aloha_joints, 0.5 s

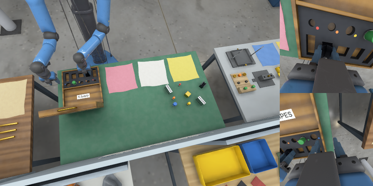R joints 8 12 99 0 -111 -9, 501 -276 117, 0 -1 -100, 2 -100 1, 46. L joints -38 11 87 0 -98 39, 419 -47 42, 1 0 -100, 1 -100 0, 32. Torso joints 801. Base. Camera 1053 193 1166, -32 13 -94, 20 98 7
[-0.665, 0.198, 1.517, -0.008, -1.709, 0.675, 0.34, 0.140, 0.218, 1.729, -0.005, -1.943, -0.160, 0.49, 0.801, 0.000, 0.000, 0.000]

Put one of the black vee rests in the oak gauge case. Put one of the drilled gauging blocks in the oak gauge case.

[-0.665, 0.198, 1.514, -0.008, -1.707, 0.675, 0.44, 0.140, 0.218, 1.729, -0.005, -1.943, -0.160, 0.49, 0.801, 0.000, 0.000, 0.000]
